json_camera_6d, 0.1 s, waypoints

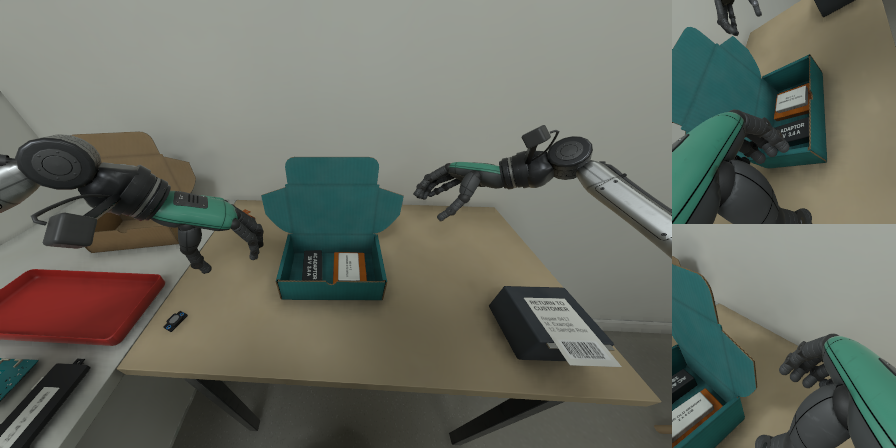R 211 -47 497, -61 69 39, -37 -68 63, 66, tips 15 6 125, 21 87 126, 4 87 125, -13 87 122, -28 90 109. L -183 60 386, 1 76 65, -90 28 -32, 63, tips 15 -9 124, 21 -85 125, 4 -89 125, -12 -88 122, -27 -87 110. Base. Head 0 29. Camera 453, 0 -77 -63
{"right": {"position": [0.211, -0.047, 0.497], "rotation": [-0.699, -0.245, -0.672, -0.366, -0.684, 0.630], "gripper": 0.066, "thumb": [0.015, 0.006, 0.125], "index": [0.021, 0.087, 0.126], "middle": [0.004, 0.087, 0.125], "ring": [-0.013, 0.087, 0.122], "little": [-0.028, 0.090, 0.109]}, "left": {"position": [-0.183, 0.060, 0.386], "rotation": [0.427, 0.586, -0.689, -0.904, 0.284, -0.319], "gripper": 0.063, "thumb": [0.015, -0.009, 0.124], "index": [0.021, -0.085, 0.125], "middle": [0.004, -0.089, 0.125], "ring": [-0.012, -0.088, 0.122], "little": [-0.027, -0.087, 0.110]}, "base": [0.000, 0.000, 0.000], "head": [-0.001, 0.501]}

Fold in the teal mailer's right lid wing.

{"right": {"position": [0.207, -0.065, 0.522], "rotation": [-0.668, -0.381, -0.639, -0.256, -0.688, 0.679], "gripper": 0.066, "thumb": [0.015, 0.006, 0.125], "index": [0.021, 0.087, 0.126], "middle": [0.004, 0.088, 0.125], "ring": [-0.013, 0.087, 0.122], "little": [-0.027, 0.089, 0.109]}, "left": {"position": [-0.153, 0.056, 0.399], "rotation": [0.571, 0.538, -0.620, -0.821, 0.393, -0.415], "gripper": 0.036, "thumb": [0.015, -0.023, 0.124], "index": [0.021, -0.069, 0.125], "middle": [0.004, -0.073, 0.125], "ring": [-0.012, -0.072, 0.122], "little": [-0.027, -0.073, 0.110]}, "base": [0.000, 0.000, 0.000], "head": [-0.016, 0.501]}
